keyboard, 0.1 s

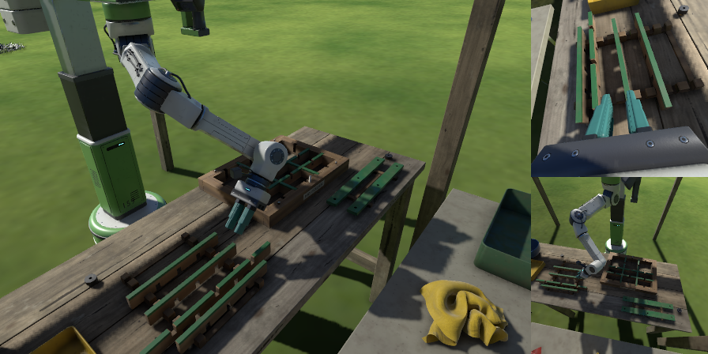R -99 628 749, -46 70 -55, -77 0 64, 24. Base. Camera 748, -1 53 85, 100 2 0

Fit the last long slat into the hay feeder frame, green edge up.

> a7 s23
